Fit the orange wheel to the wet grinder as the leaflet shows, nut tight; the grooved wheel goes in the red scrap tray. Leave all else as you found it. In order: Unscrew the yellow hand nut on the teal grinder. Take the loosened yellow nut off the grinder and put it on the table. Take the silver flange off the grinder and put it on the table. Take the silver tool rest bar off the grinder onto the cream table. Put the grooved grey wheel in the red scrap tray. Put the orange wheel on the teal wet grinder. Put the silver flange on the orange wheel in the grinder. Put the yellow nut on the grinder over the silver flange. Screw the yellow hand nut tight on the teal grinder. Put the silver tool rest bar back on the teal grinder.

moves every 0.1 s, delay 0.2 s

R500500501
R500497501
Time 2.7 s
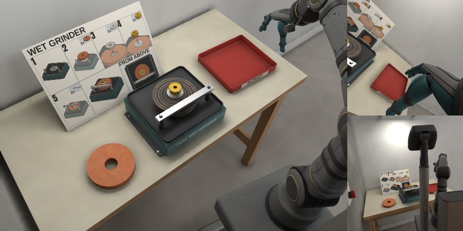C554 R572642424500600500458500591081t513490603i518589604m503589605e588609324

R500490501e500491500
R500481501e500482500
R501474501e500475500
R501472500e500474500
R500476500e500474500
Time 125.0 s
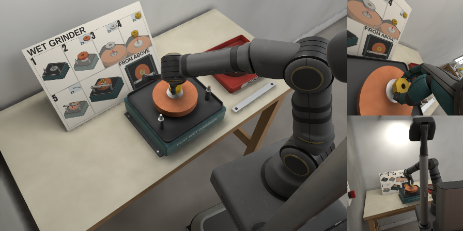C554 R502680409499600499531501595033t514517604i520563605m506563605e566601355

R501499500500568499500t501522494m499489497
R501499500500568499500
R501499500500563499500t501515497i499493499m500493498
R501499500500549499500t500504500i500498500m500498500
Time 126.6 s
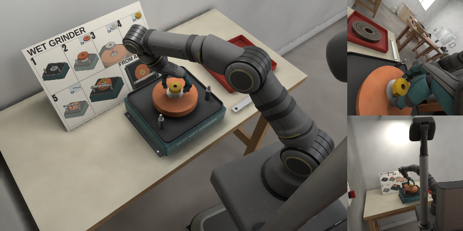C554 R502681409500600500599500488050t513508605i520571605m505571605e542622371

R501499500500436500500
R501499501500435500500
R501499500500435500500
R501499500500436500500
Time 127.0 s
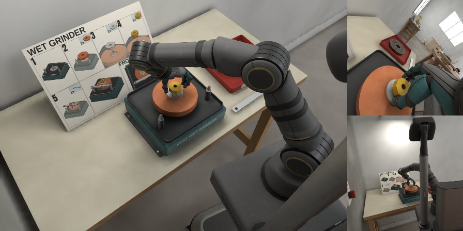C554 R502681409500600500585500553050t513508605i520571605m505571605e549612364

R501499500500436500500
R501499500500436501500
R501499500500437501500
R501499500500441501500
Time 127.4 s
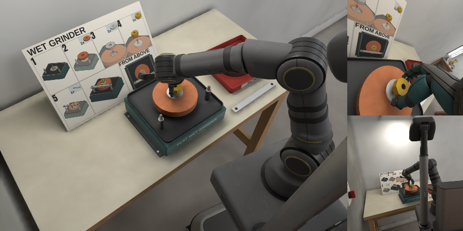C554 R502681409500600500523500597050t513508605i520571605m505571605e563603356

R501499500499446501500
R500499501499452501500
R500499502500459501500
R500499503500463501500
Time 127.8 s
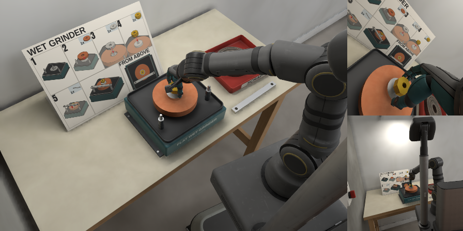C554 R502681408501600499454501589050t513508605i520571605m505571605e574598349

R500499503500465501500
R500499503500463501500
R499499502500460502500
R499498501500458502500
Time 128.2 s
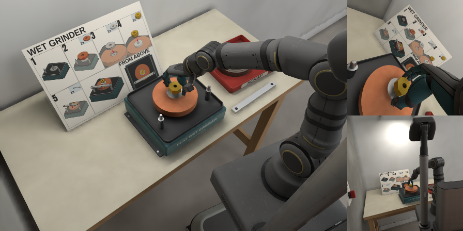C554 R502681408501600499420501560050t513508605i520571605m505571605e577598348

R499498501500451502500
R499499501500444501500
R499499501500438501500
R500500501500435501500
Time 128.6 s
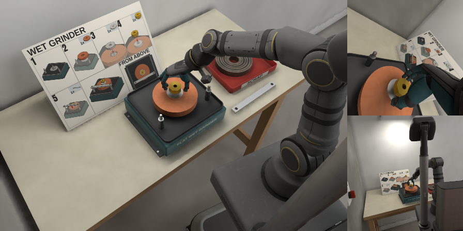C554 R502680408501600500401501512050t513508605i520571605m505571605e575599354

R501500501500435501500
R502500501499435501500i500499500m500498500
R501500501499435500500t500506500i500493500m500493500
R501500501500436500500t500511500i500489500m500489500
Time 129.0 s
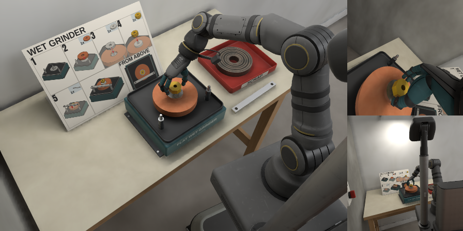C554 R502680408500600501421500439050t513508605i520571605m505571605e570605370

R501501501500447500500t500511500i500495500m500495500
R501501501500462499500t500499500i500495500m500495500
R501501501500478499500t500510498i499494499m500494498
R501501501500491499500t502526492i499486496m500487495
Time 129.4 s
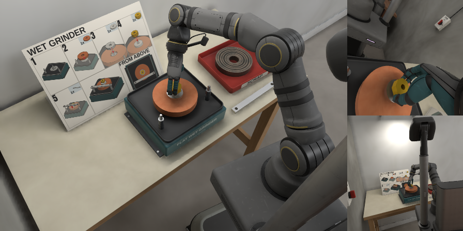C554 R502680409499600500480499402036t513514605i520563606m505563606e561617382

R501500501500514500500t504539484i498480494m499481492
R501500501500538500500t503535487i498482495m500483494
R501499500501556500500i497481495m500482494
R501499500500563500500t504530489i498483495m500483494
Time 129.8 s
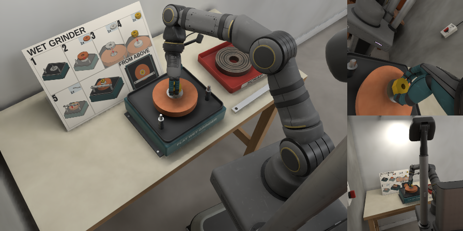C554 R502681409500600500483499401032t512517604i521561605m504561605e559620384

R501499500500566500500t504526492i498485497m500486496
R501500501500566500500t504521495i498489498m500489497
R501500501500567500500t504516496i498492498m500492498
R502500500499566500500t503513498i498493499m500494499
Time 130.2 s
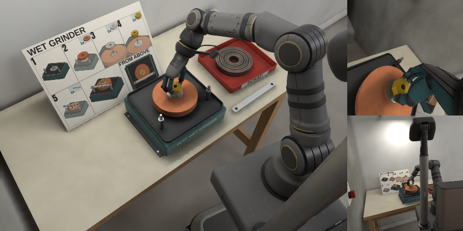C554 R501680409500600500422500438032t511516604i521560605m505561605e569609375

R502500500499563500500t503510498i499494499m500495499
R502500500500560500500t503512498
R502500500500554499500t503516497i499492498m500492498
R502500500500547500500t504519496i498490498m500490497
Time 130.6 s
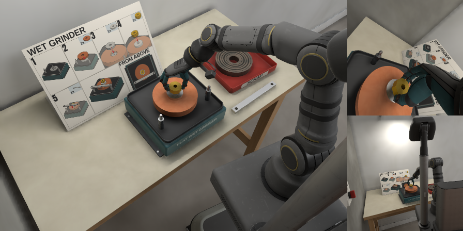C554 R502681409500600500400500509034t512515604i520561606m505561605e574600359

R502500500500541500500t504521495i498488497m500488496
R501500499500537500500
R501500499500537500500i498487497
R501500499501538500500
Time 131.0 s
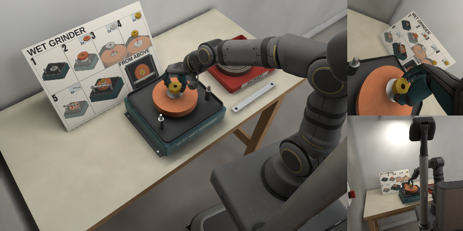C554 R502681409501600499420501560033t513516604i520561605m505561605e576598350

R501500499501539500500
R500500500501544500500
R500500500501552500500
R500499500501560500500
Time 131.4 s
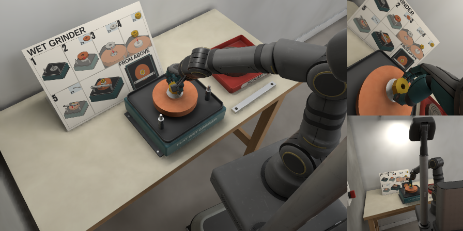C554 R502681409501600499454501589033t513516604i520561605m506561605e575598348

R500499500501564500500
R500499500501565500500
R500499500501565500500
R500499500501566500500t502520495i499489497m499490497
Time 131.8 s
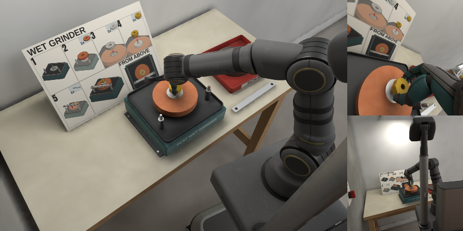C554 R502681409500600499522501598033t513515605i520561605m506561605e567601354

R500499500500566500500
R500499500500566500500t503519496i499490498m500491498
R500499500500565500500
R500499500500558499500t502510498i499495499m500495498
